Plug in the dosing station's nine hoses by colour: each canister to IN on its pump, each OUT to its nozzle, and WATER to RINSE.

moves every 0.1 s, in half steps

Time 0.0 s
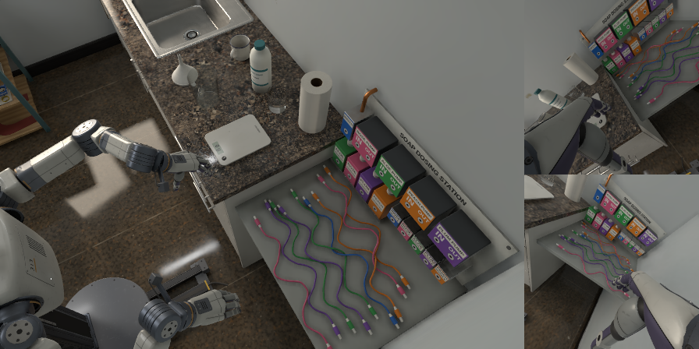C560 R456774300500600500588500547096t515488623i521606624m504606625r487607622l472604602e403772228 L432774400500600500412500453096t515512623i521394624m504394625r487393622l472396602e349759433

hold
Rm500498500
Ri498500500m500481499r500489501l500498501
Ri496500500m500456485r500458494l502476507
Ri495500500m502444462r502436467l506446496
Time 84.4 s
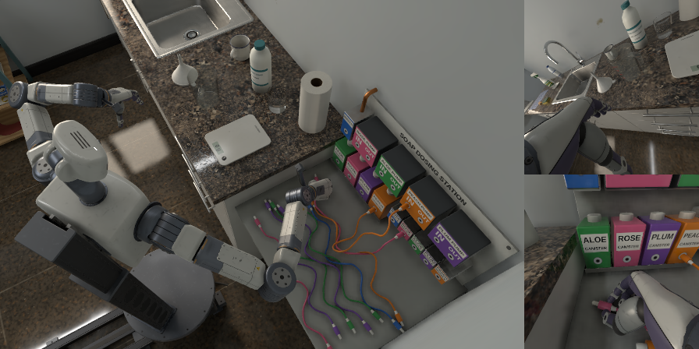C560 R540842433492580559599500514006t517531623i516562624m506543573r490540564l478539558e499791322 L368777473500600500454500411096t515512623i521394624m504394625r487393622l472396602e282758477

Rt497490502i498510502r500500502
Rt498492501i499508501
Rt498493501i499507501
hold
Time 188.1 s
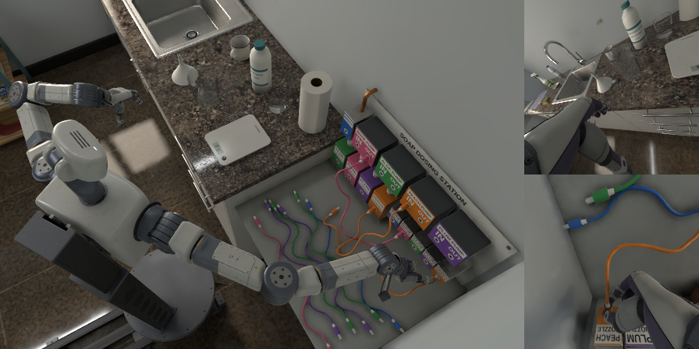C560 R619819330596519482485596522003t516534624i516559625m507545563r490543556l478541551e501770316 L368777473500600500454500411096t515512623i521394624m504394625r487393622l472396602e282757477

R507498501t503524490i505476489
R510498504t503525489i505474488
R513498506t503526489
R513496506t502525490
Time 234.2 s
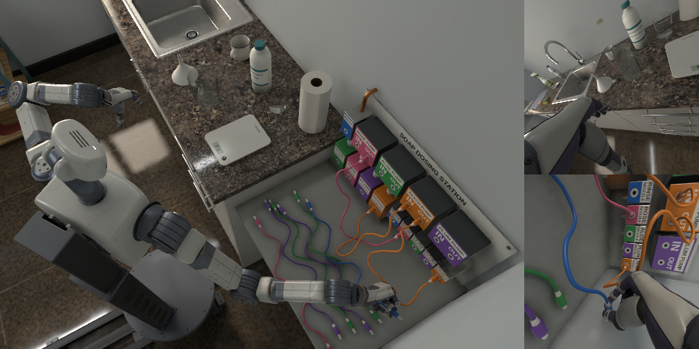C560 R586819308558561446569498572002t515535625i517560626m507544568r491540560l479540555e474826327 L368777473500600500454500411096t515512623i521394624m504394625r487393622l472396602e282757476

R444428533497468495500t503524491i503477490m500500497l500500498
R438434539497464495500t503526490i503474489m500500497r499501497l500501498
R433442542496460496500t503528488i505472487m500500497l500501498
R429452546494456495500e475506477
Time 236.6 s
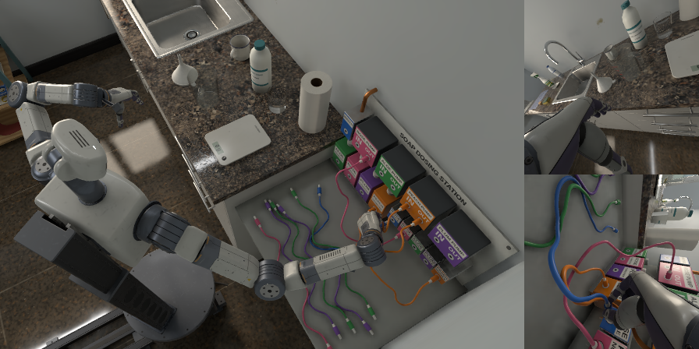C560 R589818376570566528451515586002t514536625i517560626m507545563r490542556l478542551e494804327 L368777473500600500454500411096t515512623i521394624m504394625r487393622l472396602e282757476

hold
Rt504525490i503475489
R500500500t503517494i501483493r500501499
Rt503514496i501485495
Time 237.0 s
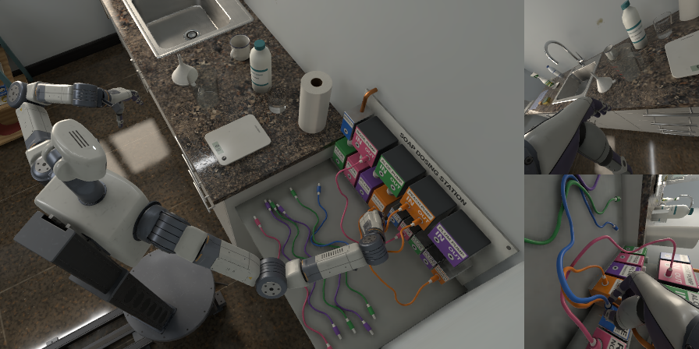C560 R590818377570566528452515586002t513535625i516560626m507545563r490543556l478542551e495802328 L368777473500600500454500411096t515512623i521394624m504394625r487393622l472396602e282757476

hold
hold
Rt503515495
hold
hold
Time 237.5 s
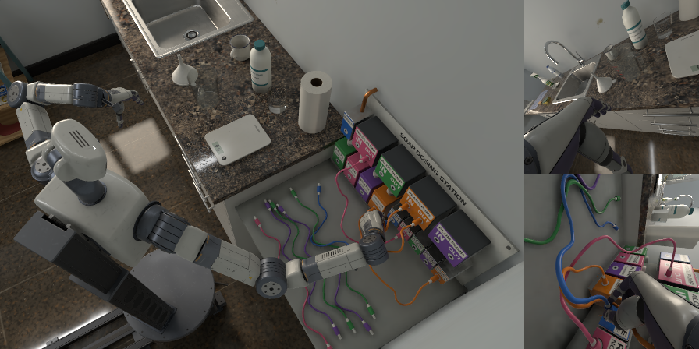C560 R590818377570566528452515586003t513535625i516560626m507545563r490543555l478542551e495802328 L368777473500600500454500411096t515512623i521394624m504394625r487393622l472396602e282757476

R500500503501504499500
R503500503503508497500
R506502505501508499500
R509500505
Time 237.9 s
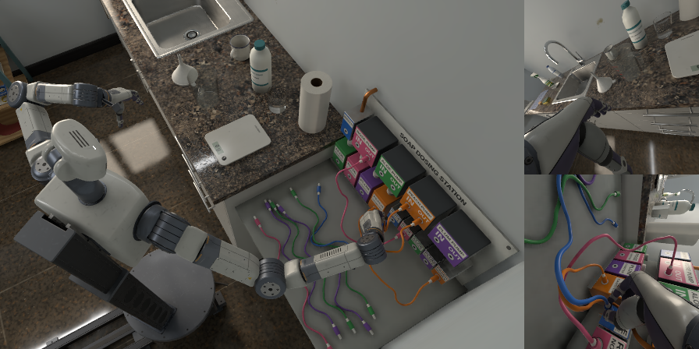C560 R590818377572565526455515588003t513535625i516560626m507545563r490543555l478542551e494804328 L368777473500600500454500411096t515512623i521394624m504394625r487393622l472396602e282757476

R509500505
R509500505
hold
Rt502517495i502484495
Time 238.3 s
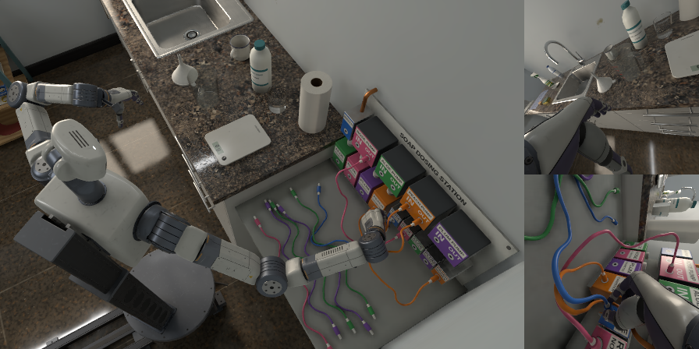C560 R592818378572565525456515588003t514534625i516560626m507545563r490543555l478542551e495803329 L368777473500600500454500411096t515512623i521394624m504394625r487393622l472396602e282757476

Rt503519493i503482493
Rt503522492i503479492
Rt503525491i503477491
Rt504527489i504475489
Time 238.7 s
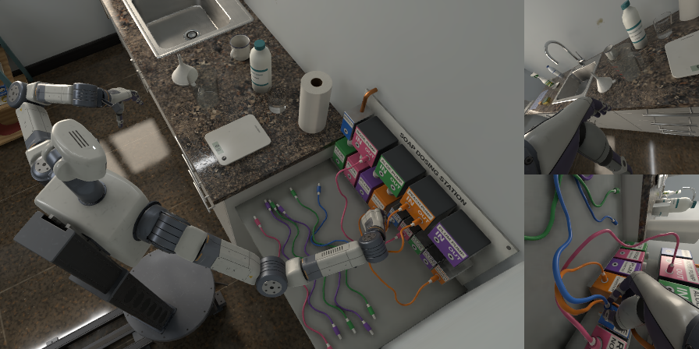C560 R592818378572565525456515588002t514535625i518559626m507545563r490543555l478542551e495803329 L368777473500600500454500411096t515512623i521394624m504394625r487393622l472396602e282757476

Rt504529488i503473487
Rt505524491i499477490
Rt506527489i503474488
Rt507529488i505473487
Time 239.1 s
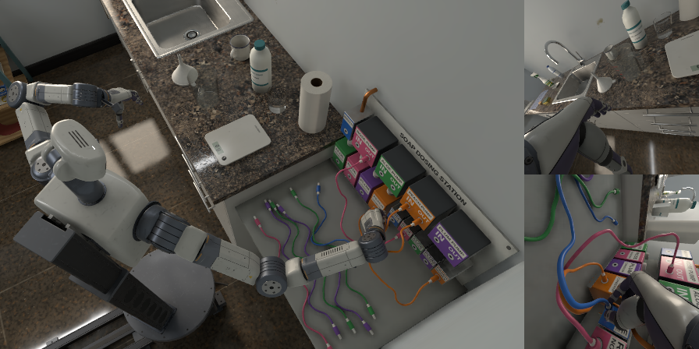C560 R591818378572565525455515588002t511535625i515559626m507545563r490543555l478542551e495803329 L367777473500600500454500411096t515512623i521394624m504394625r487393622l472396602e282757476

R507500501t507530488i506472487
R509500505t507531487i505471486
R512500508i504471486
R516500509t507532486
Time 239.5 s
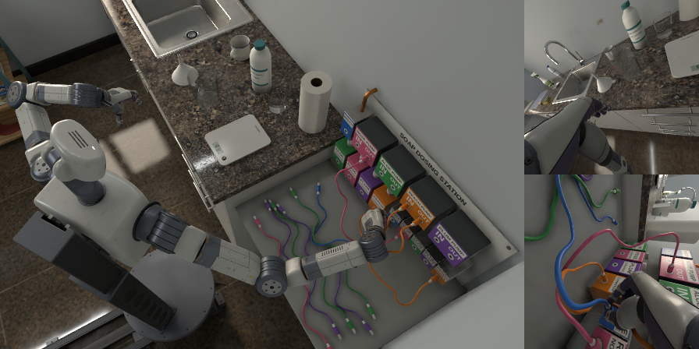C560 R592818378571565525455515588002t512534625i516558626m507545563r490543555l478542551e496802330 L367777472500600500454500411096t515512623i521394624m504394625r487393622l472396602e282757476

R519500512
R521500513
R519502512
hold
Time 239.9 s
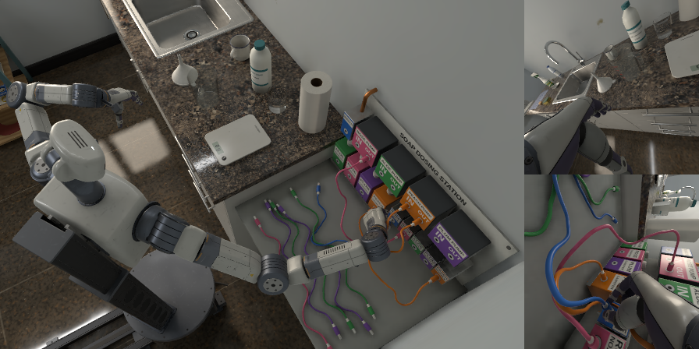C560 R593817379572565525455515588002t513534625i517557625m507545563r490543555l478542551e497801331 L367777472500600500454500411096t515512623i521394624m504394625r487393622l472396602e282757476

hold
hold
R515504508
R516504506
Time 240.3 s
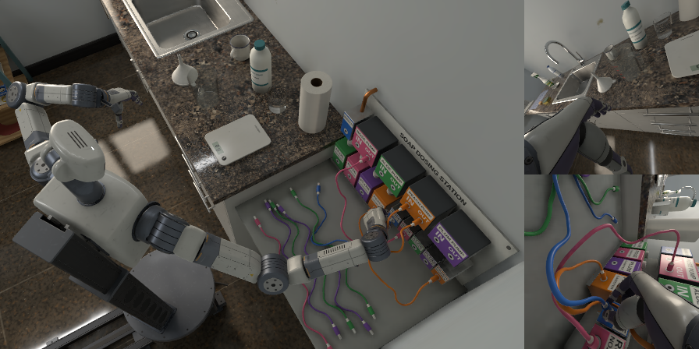C560 R593817379572565525455515588002t514534625i517557625m507545563r490543555l478542551e497801331 L367777472500600500454500411096t515512623i521394624m504394625r487393622l472396602e282757476

hold
R515504508
hold
hold
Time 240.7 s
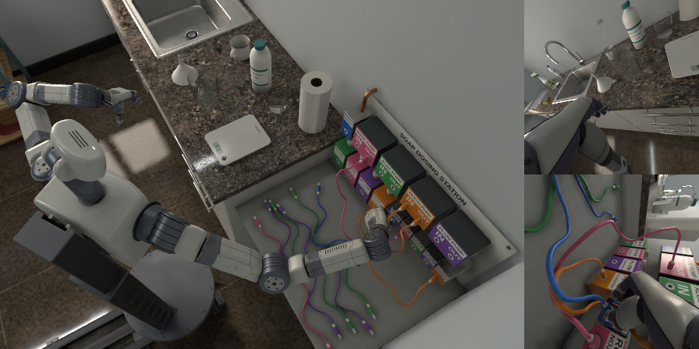C560 R594817379572565525456515588002t514534625i517558626m507545563r490543555l478542551e497800332 L367777473500600500454500411096t515512623i521394624m504394625r487393622l472396602e282757476

hold
hold
R503504505t504529488i504475488m500500501r500500501
R499504504t502516494i501487495m500499505r500500503l501499503
R499504504t501501498i499502499m499499510r500498508l501498507
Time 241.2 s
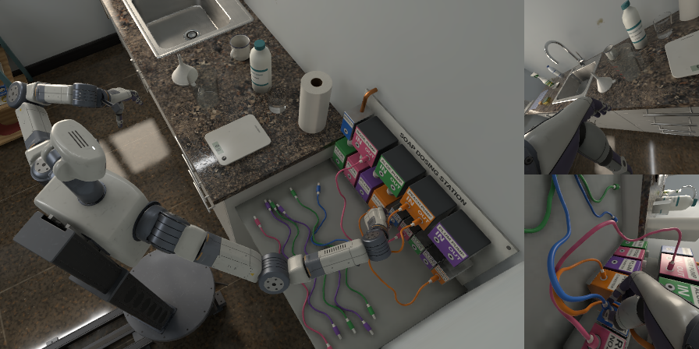C560 R594817379572565525456515588002t514534625i516558625m507544564r490543557l478541551e497801331 L367777473500600500454500411096t515512623i521394624m504394625r487393622l472396602e282757476

Rt501495499i499507500m499500507r500498506l500499505
R494502497501498499500t501495499i499508500m500500503l500499503
R487502491501494499500t500495500i499507500m500500502r500500502l500500502
R482502487501492499500i499505500m500500502r500500502
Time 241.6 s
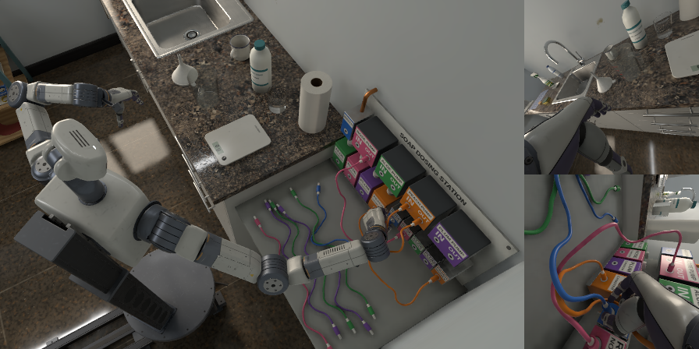C560 R593818379572564527454515588010t515529624i515565625m506544571r490541563l478540557e496802330 L368777473500600500454500411096t515512623i521394624m504394625r487393622l472396602e282757476

R482502487501492499500t500500501i500503500
Rt500501500i500500501m500500502r500500502l500500501
R496502499i500499500r500499502
Ri500498500l500500501
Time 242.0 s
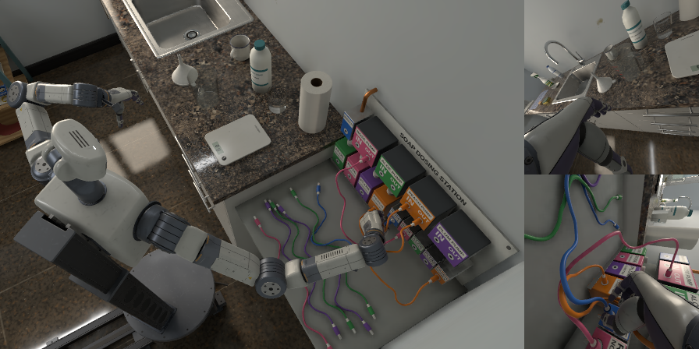C560 R590818377572563530451515586011t515529624i515566625m506544574r490541565l478540559e495803329 L368777473500600500454500411096t515512623i521394624m504394625r487393622l472396602e282757476

Rr500499502
Rr500500501
hold
Rr500500499l501499500
R497502497t500504500i500496500
R497504492499500501500
R495504490t500504500i500496500
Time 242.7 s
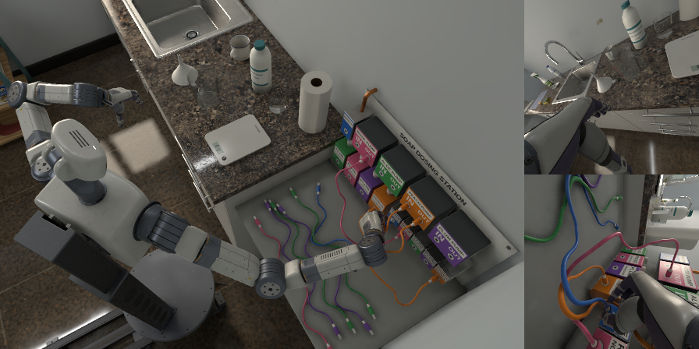C560 R590819377571564529451515586006t515531624i515562625m506544574r490540566l479539559e494804328 L368777473500600500454500411096t515512623i521394624m504394625r487393622l472396602e282757476

Rt500504500i501496500
Rt500504500i501496500
Ri501496500
Rt500504500i500496500
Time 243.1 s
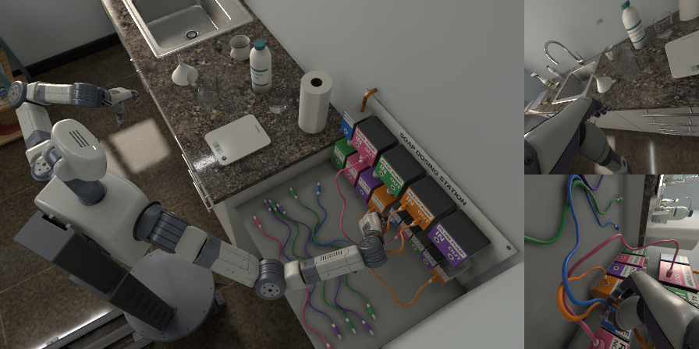C560 R590819376571564529451515586000t515535624i516557625m506544574r490540566l479539559e494804328 L368777473500600500454500411096t515512623i521394624m504394625r487393622l472396602e282757476

Rt500504500i500496500
R501500501t500502499i500498499
Rt500510497i501491497m500500498r500500498l500501499
R503500503t501517494i502484494m500500497r500500497l500500497
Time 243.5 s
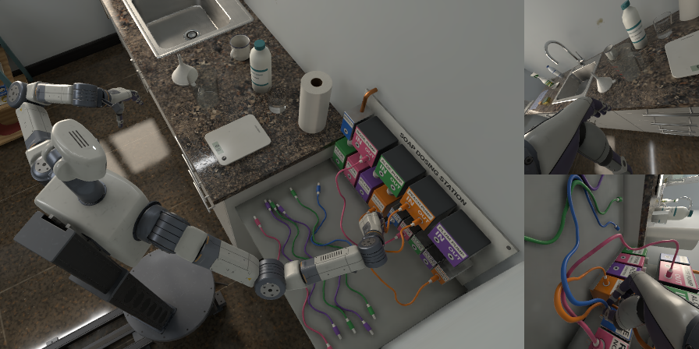C560 R590819376571564529451515586000t515536624i516555625m506544574r490540566l479539559e494804328 L368777473500600500454500411096t515512623i521394624m504394625r487393622l472396602e282757476

R503498503t501519493i503482493
R505498507m500500497r500500497l501500497
R508496509m500500497r500500497
R510498509m500500497l501501498
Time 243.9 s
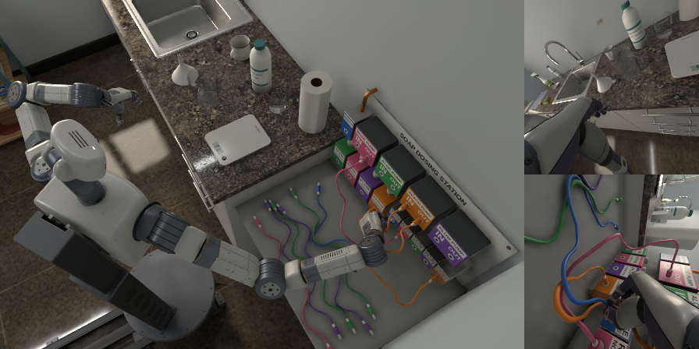C560 R590818376571564529451515586000t516537624i516554625m506544570r490540562l479539555e494803328 L367777473500600500454500411096t515512623i521394624m504394625r487393622l472396602e282757476

R512498508m500500497r500500497l500500498
R512500508m500500497l500500498
hold
Rm500500497r499501498l500501498
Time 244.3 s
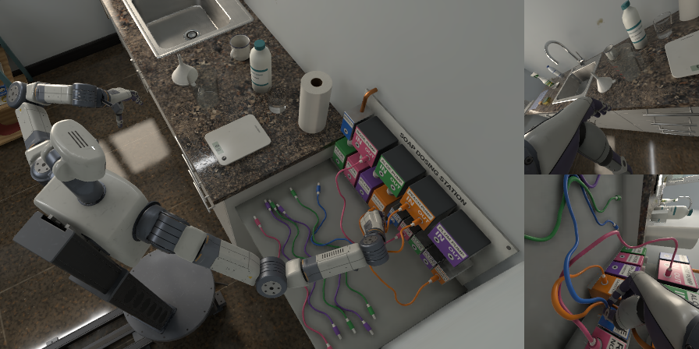C560 R591818377571564529451515586000t516537624i516554625m506544567r491540559l479539553e495802329 L367777472500600500454500411096t515512623i521394624m504394625r487393622l472396602e282757476

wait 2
Rm500501498r500501499l500501499
hold
R509504505
R512504508r500501499l500501499
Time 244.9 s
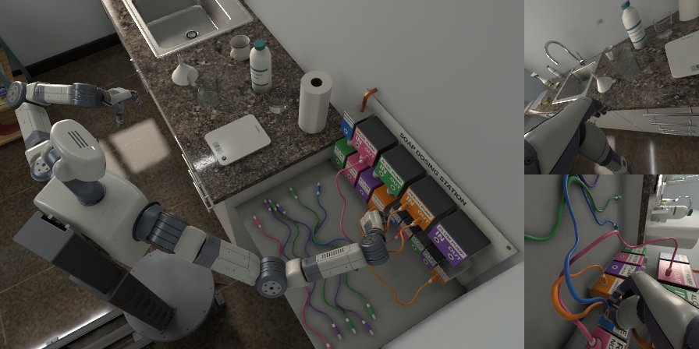C560 R591818377571564529451515586000t516537624i516554625m507545563r490541557l478541551e495802329 L367777472500600500454500411096t515512623i521394624m504394625r487393622l472396602e282757476

R518506510
R520506510
R523506510r500501499
R525506511
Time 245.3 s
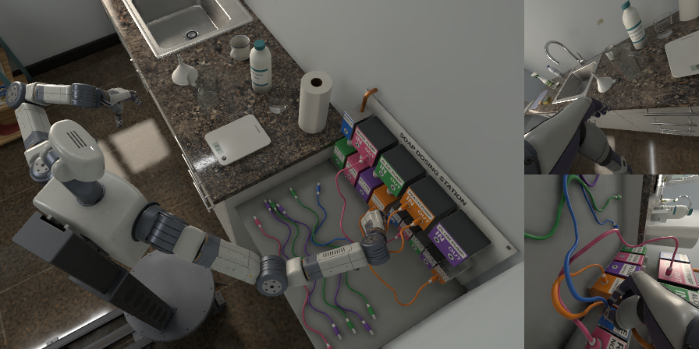C560 R591818377570565529451515586000t516537624i517555625m507545563r490542556l478542551e496801330 L367777472500600500454500411096t515512623i521394624m504394625r487393622l472396602e282757476

R526506513
hold
hold
hold
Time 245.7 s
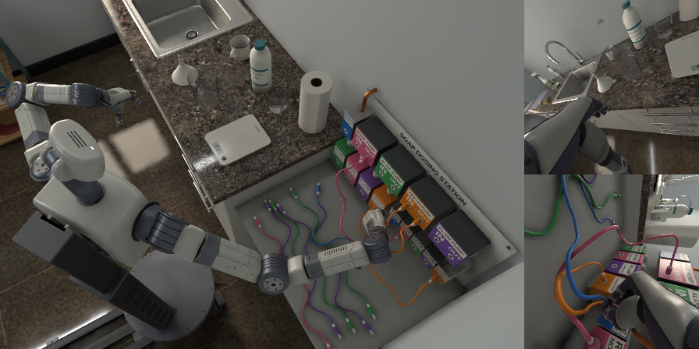C560 R592817378570565529451515586000t517537624i517555625m507545563r490543556l478542550e497800331 L367777472500600500454500411096t515512623i521394624m504394625r487393622l472396602e282757476

hold
R510506504
R503504500
R499506499
R496506496
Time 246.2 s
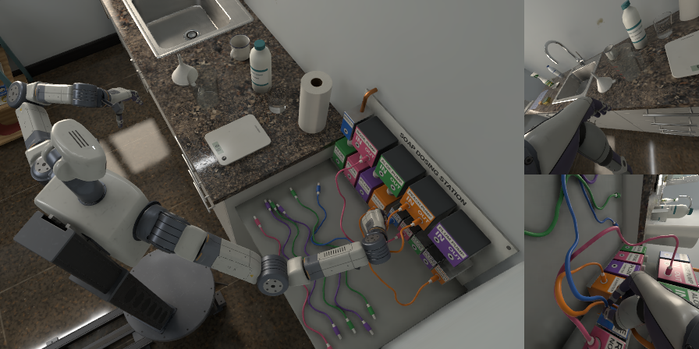C560 R592817378571564529451515586000t517537624i516555625m507545563r490543556l478542550e496801330 L368777473500600500454500411096t515512623i521394624m504394625r487393622l472396602e282757476

R496506496
R497504497
hold
hold
R500500500500500500500
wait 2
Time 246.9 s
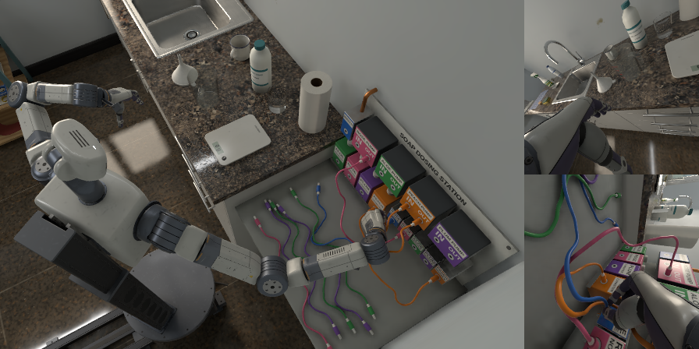C560 R592817378571564529451515586000t516538624i516555626m507545563r490543556l478542550e496802329 L368777473500600500454500411096t515512623i521394624m504394625r487393622l472396602e282757476

hold
R500500500
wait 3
Rt500517494i503483493l500500501
R499502499t500509496i502491496m500500502r500499502l501499502
R497504497t499496499i500504499m500499505r500498506l501498505
Rt499488500i499512500m500499506r500497507l501497506
Rt499487501i498514500r500499508l501498506
